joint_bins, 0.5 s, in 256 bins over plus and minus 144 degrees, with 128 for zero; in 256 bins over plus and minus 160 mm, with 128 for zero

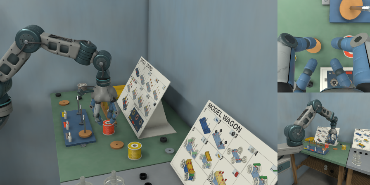R joints 29 -23 35 80 0 65 -63, 657 -122 925, -1 0 -100, 54 84 0, 47, tips 0 -33 158, 33 0 157, 0 33 158, -33 0 157. Torso joints 569. Base. Camera 698 -1315 1544, 8 92 -39, 100 -9 0

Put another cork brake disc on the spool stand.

126 133 140 115 128 130 125 76 128 128 128 128 128 128 128 128 128 128 128 128 128 128 128 128
